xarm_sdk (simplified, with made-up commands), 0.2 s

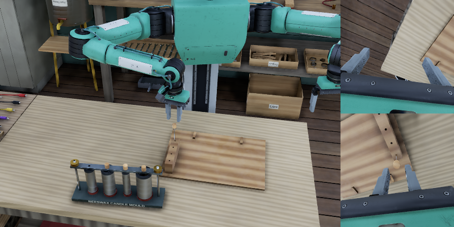R 514 -196 960, 0 0 -100, -46 -89 0, 32. L 622 356 1048, 0 0 -100, 0 -100 0, 110. Camera 1808 -307 1923, -81 6 -59, 8 100 -1
right.set_servo_cartesian([513.7, -196.0, 959.5, -179.7, 0.0, -27.2])
right.set_gripper_position(245)
left.set_servo_cartesian([622.4, 356.2, 1048.0, 180.0, 0.1, 0.0])
left.set_gripper_position(850)

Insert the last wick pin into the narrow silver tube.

right.set_servo_cartesian([513.7, -196.2, 954.5, -179.7, 0.1, -27.2])
left.set_servo_cartesian([622.5, 356.1, 1047.9, 179.9, 0.1, 0.0])
